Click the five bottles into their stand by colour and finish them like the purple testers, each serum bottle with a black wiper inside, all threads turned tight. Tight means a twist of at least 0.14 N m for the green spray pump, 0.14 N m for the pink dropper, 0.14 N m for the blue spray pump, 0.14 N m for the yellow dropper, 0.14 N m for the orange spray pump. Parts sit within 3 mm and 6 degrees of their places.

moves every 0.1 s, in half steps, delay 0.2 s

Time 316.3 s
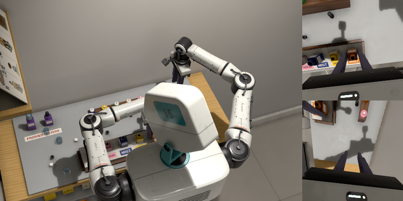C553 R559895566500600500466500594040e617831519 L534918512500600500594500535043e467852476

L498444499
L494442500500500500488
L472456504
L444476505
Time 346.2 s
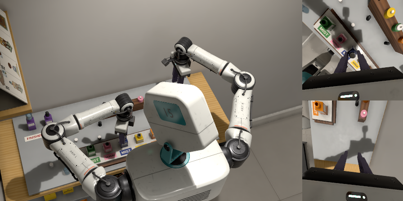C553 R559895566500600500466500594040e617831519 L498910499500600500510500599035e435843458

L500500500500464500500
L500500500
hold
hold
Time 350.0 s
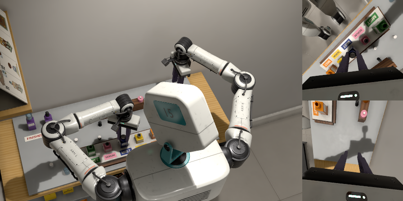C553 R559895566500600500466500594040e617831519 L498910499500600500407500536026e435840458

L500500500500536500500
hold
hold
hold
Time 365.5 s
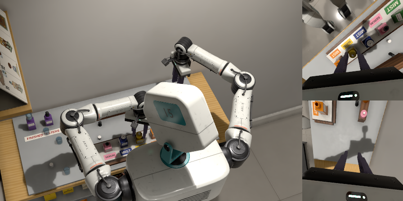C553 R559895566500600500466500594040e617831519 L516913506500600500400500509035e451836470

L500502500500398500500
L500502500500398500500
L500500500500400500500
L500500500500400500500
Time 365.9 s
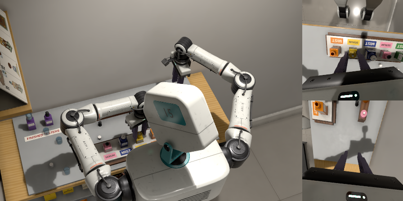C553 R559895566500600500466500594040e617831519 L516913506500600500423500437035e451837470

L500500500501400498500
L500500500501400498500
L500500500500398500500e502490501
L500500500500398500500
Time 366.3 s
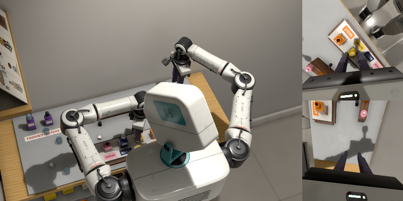C553 R559895566500600500466500594040e617831519 L516913506500600500488500401035e451837470

L500500500500400500500
L500500500500400500500
L500500500500398500500
L500500500500398500500
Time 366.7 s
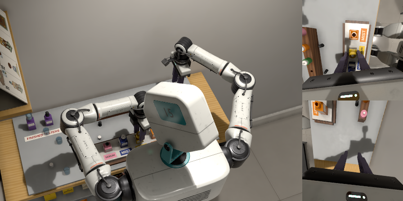C553 R559895566500600500466500594040e617831519 L516913506500600500561500421035e451836470

L500500500500400500500
L500500500500400500500
L500500500500400500500
L500500500500400500500
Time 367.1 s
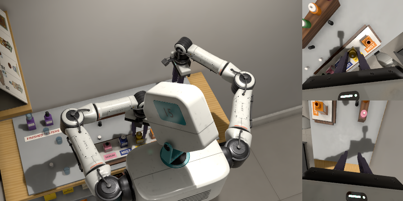C553 R559895566500600500466500594040e617831519 L516913506500600500599500485035e451836470

L500500500500398500500
L500500500500398500500
L500500500500400500500e502492501
L500500500500400500500
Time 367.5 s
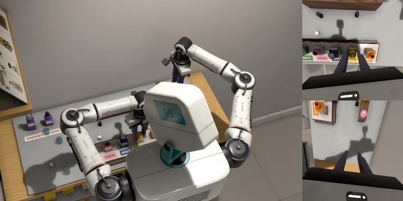C553 R559895566500600500466500594040e617831519 L516913506500600500581500559035e451836470

L500498500500400500500
L500500500500402500481
L500500500500416500500
L500500500500436500500
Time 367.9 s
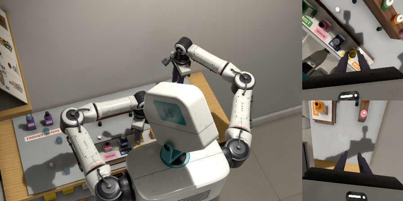C553 R559895566500600500466500594040e617831519 L516913506500600500518500598035e451835470

L500500500500464500500
hold
hold
hold
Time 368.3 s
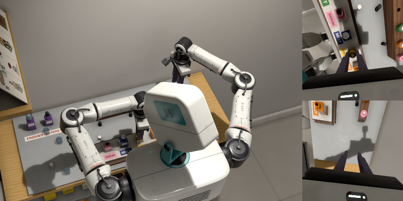C553 R559895566500600500466500594040e617831519 L516913505500600500478500598026e451835470

L500500500500500500500
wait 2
L500502500500526500500
L500504500500554500500
L500504500500576500500
L500506500500592500500
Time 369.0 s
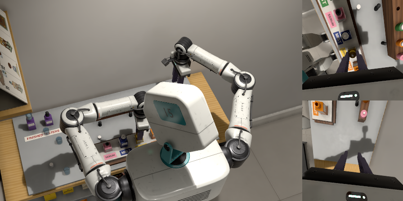C553 R559895566500600500466500594040e617831519 L516913505500600500486500599026e451835470

L500506500500600500500
L499506502500602500500
L499506502500602500500
L499506502500602500500e502496501
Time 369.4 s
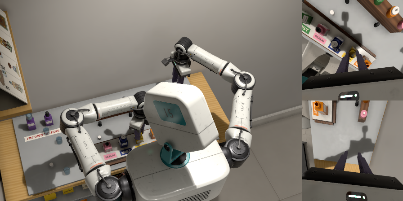C553 R559895566500600500466500594040e617831519 L516913505500600500549500587026e451835470

L499506502500602500500
L499506502502602501500
L499506502502602501500
L499506502500602500500
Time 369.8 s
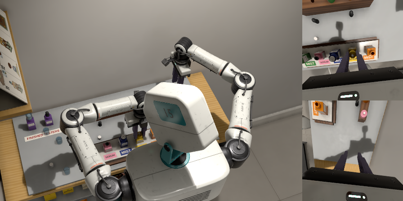C553 R559895566500600500466500594040e617831519 L516913505500600500596500528026e451835470

L499506502500602500500
L499506502502602501500
L501506503502602501500
L501506503500602500500
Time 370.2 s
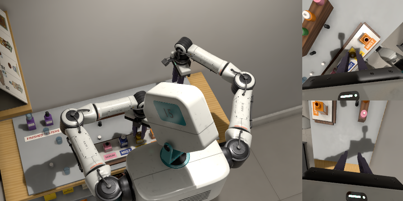C553 R559895566500600500466500594040e617831519 L516913505500600500588500453026e451836470

L501506503500602500500
L502506501502602501500
L502506501500602500500
L502506501500602500500
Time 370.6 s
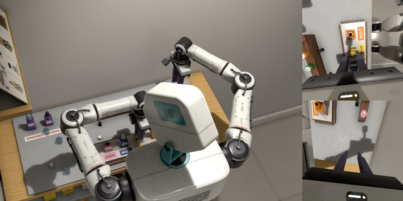C553 R559895566500600500466500594040e617831519 L516914505500600500530500405026e451837470

L502506501501602498500
L502506501500602500500e500498500
L502506501500602500500
L500506500500602500500
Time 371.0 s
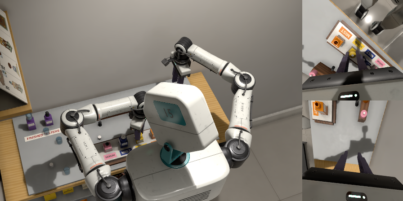C553 R559895566500600500466500594040e617831519 L516914505500600500455500411026e451837470

L500506500501602498500
L500506500500602500500
L500506500500602500500
L500506500500602500500
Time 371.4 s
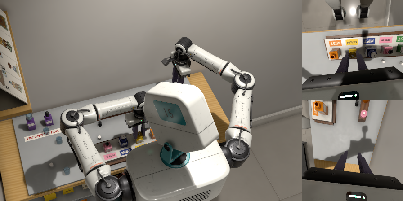C553 R559895566500600500466500594040e617831519 L516914506500600500406500467026e451837470

L500506500500600500500
L500504500500598500510
L500502500500586500500
L500500500500566500500
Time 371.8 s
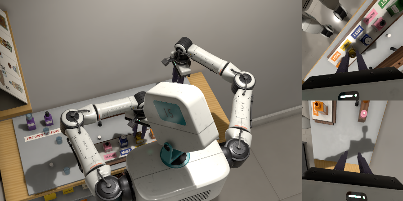C553 R559895566500600500466500594040e617831519 L516914506500600500409500542026e451837470

L500500500500536500500
hold
hold
L500500500500500500500
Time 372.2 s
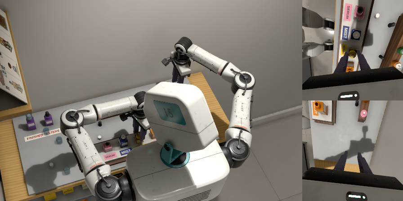C553 R559895566500600500466500594040e617831519 L516914506500600500440500580036e451838470

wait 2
L500500500500474500500
L500500500500444500500
L500500500500420500500e502492501
L500500500500404500500
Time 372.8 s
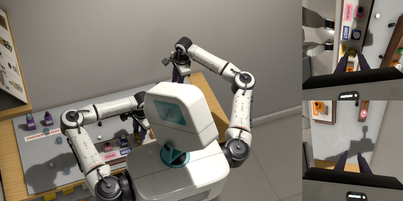C553 R559895566500600500466500594040e617831519 L516914506500600500434500575036e451838470

L500500500500396500500
L500500500500396500500
L500502500500396500500
L500500500500394500500
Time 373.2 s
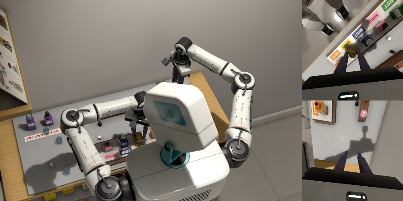C553 R559895566500600500466500594040e617831519 L516914506500600500401500516036e451837470

L500500500500394500500
L500500500500396500500
L500500500500396500500
L500500500500396500500
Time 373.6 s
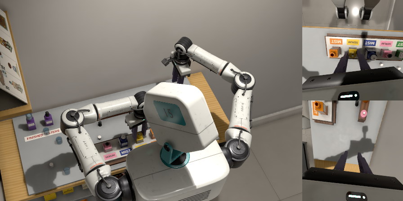C553 R559895566500600500466500594040e617831519 L516914506500600500420500440036e451837470

L500500500500396500500
L500500500500396500500e500494500
L500500500500396500500
L500500500502396501500
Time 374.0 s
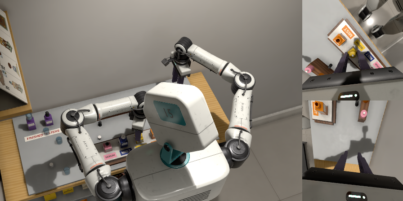C553 R559895566500600500466500594040e617831519 L516914506500600500487500401036e451837470

L501502498502394501500
L500500500501398498480
L500500500501414498500
L500500500500434500500
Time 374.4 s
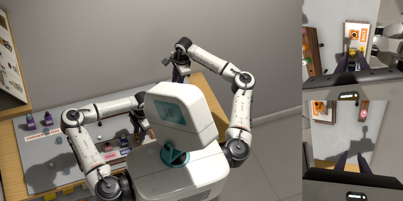C553 R559895566500600500466500594040e617831519 L516914505499600500562500422036e451836470

L500500500500462500500
hold
hold
hold
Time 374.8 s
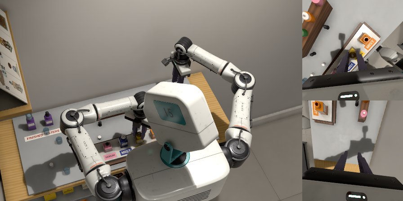C553 R559895566500600500466500594040e617831519 L516914505500600500592500461026e450836470

hold
L500502500500526500500
L500504500500556500500
L500504500500578500500e502494501
L500506500500594500500
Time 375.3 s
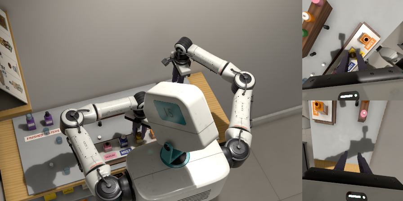C553 R559895566500600500466500594040e617831519 L516914505500600500589500455026e450836470

L500506500500604500500
L500506500500606500500
L500506500500604500500
L500506500500604500500
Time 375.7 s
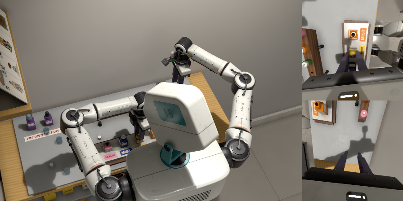C553 R559895566500600500466500594040e617831519 L516914505500600500541500409026e451836470

L500506500500604500500
L500506500500604500500
L500506500500604500500
L500506500500604500500
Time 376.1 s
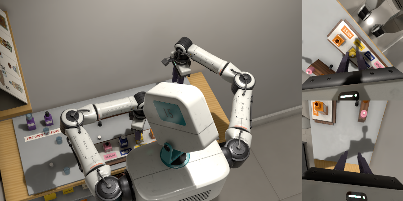C553 R559895566500600500466500594040e617831519 L516914505500600500464500407026e450837470

L500506500500604500500
L500506500500604500500
L500506500500604500500
L500506500500604500500e500498500
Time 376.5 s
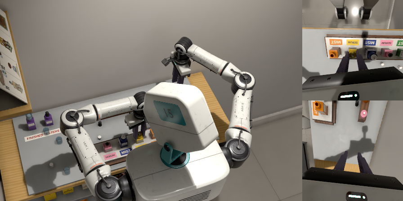C553 R559895566500600500466500594040e617831519 L516914505500600500409500459026e450837470

L500506500500604500500
L500506500500602500500
L500506500500588500500
L500506500500568500500
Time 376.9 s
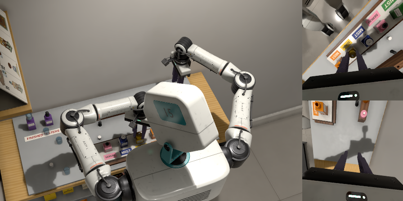C553 R559895566500600500465500594040e617831519 L516914505500600500407500536026e451837470

L500506500500540500500
hold
hold
L500504500500502500510
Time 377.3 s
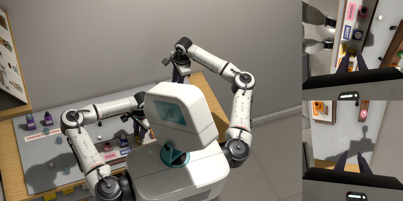C553 R559895566500600500466500594040e617831519 L516914506500600500434500575027e451837470

L500502500500502500509
hold
hold
hold
L500500500
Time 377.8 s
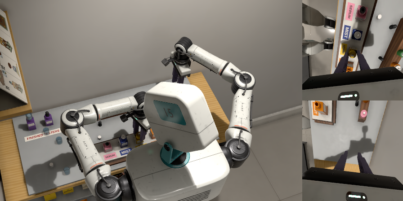C553 R559895566500600500466500594040e617831519 L516915506500600500435500576036e451837470

hold
hold
R485500495500486500500 L500480500
R469502492500470500500 L497460501500498500505
R450502486500452500500 L480452502500490500500
